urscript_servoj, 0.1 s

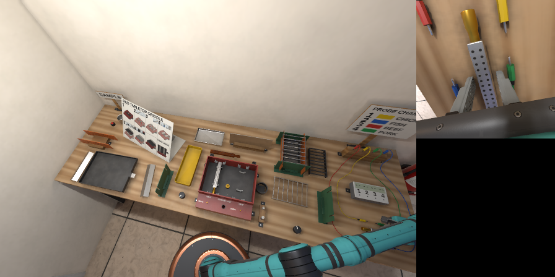R joints 56 31 67 -4 84 28, 544 -750 866, -7 -1 -100, 99 11 -7, 37. Base. Camera 200 -20 1957, 46 23 -86, 35 -94 -7
servoj([0.9827, 0.5427, 1.1672, -0.0633, 1.4585, 0.4815])
rq_move(168)
set_base([0.000, 0.000, 0.0000])

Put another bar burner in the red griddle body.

servoj([0.9826, 0.5440, 1.1647, -0.0636, 1.4613, 0.4814])
rq_move(254)
set_base([0.000, 0.000, -0.0001])
